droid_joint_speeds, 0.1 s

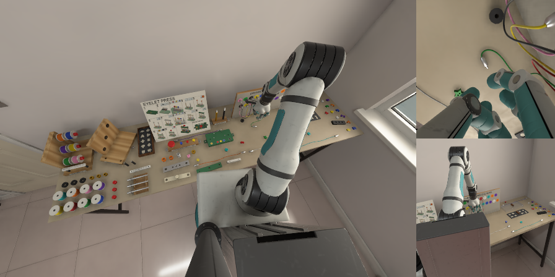R joints 22 39 103 -1 31 56, 581 -208 156, 10 -5 -99, 23 -97 8, 38, tips 0 28 100, 16 -5 146, 16 21 147, -16 21 146, -15 -5 147. Torso joints 789. Base. Camera 8 180 917, 48 -4 -88, -8 -100 0

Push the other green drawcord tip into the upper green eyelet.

[0.06, 0.15, -0.02, 0.15, -0.08, 0.49, 0.76, 0.000, 0.000, 0.000, 0.000, 0.000, 0.000, 0.000, 0.000, 0.000, 0.000, 0.000, 0.000, 0.000, 0.000, 0.000, 0.000, 0.000, 0.000, 0.00]
